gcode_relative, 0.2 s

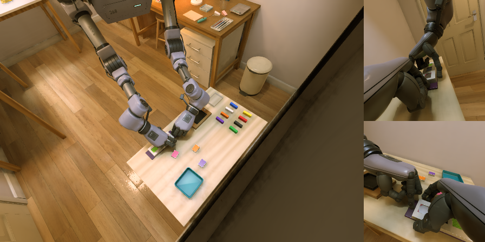R 655 -37 19, -16 37 -91, 92 39 0, 62, tips 15 9 125, 24 85 126, 5 85 125, -11 40 66, -27 38 59. L 641 -2 14, 3 -48 -87, -62 67 -40, 0, tips 21 -44 80, 21 -52 126, 5 -44 74, -11 -40 66, -27 -38 60. Base. Camera 1034 -80 776, -50 16 -85, 39 92 -6

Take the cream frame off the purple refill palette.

T1 G91 G1 X0.0 Y0.0 Z0.0 A0.0 B0.0 C0.0 S61.9
T2 G91 G1 X0.4 Y-0.3 Z-0.7
T2 M100 (index) -0.7 2.2 -1.0
